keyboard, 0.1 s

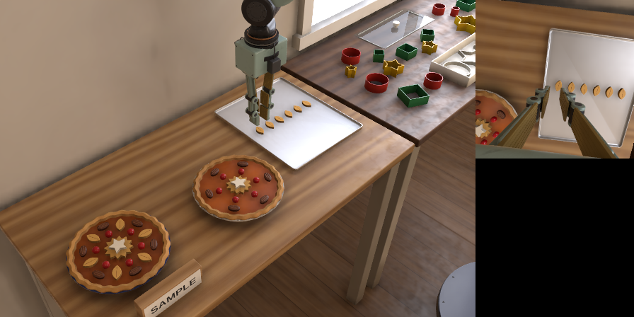R 58 918 1207, 0 100 -1, 76 0 65, 27. Camera 998, 0 67 74, 100 1 0

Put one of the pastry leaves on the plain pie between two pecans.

> d1 f6 w2 e2
